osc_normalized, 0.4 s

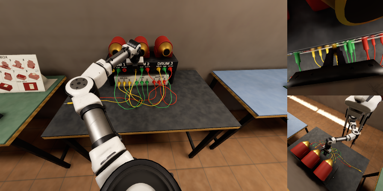R 953 11 975, 46 -1 -89, -1 -100 0, 13. Base. Head -4 44. Camera 253 -5 1373, 72 -5 -69, -6 -100 0

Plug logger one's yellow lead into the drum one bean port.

[-0.028, 0.004, 0.033, -0.001, 0.000, 0.014, 0.52, -0.002, 0.000, 0.001, 0.000, 0.000]
